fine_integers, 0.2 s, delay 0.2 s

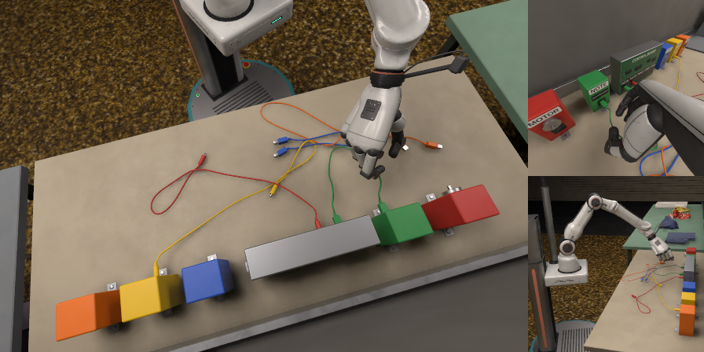R 792 -20 912, 49 19 -85, 19 -97 -11, 15, tips 24 41 155, 24 92 157, 9 62 106, -14 57 94, -30 56 84. Base. Camera 815 -380 1510, -29 16 -94, 60 80 -4
79196,-1986,91234,-28684,-2400,-7892,1472,2428,4124,15481,2445,9248,15667,915,6204,10559,-1384,5659,9417,-3012,5551,8429,0,0,0

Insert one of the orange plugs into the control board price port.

79387,6775,89380,-28100,-6601,-7576,1513,2433,4116,15483,2454,9277,15678,924,6224,10554,-1390,5664,9412,-2982,5547,8442,5,-2,1
